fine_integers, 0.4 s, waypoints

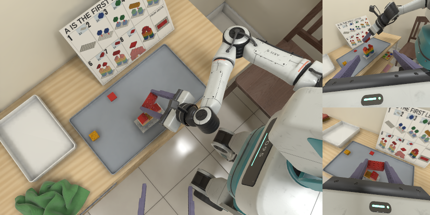R 504 -6 174, 77 -1 -64, -1 -100 0, 62. L 303 221 243, 41 -82 -41, -89 -46 2, 128. Camera 357 168 1029, 11 -20 -97, -86 -50 0
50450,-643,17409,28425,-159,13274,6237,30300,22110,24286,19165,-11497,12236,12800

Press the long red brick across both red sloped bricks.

49550,1444,17011,27125,-3946,12674,5238,30302,22120,24313,19154,-11496,12244,12800
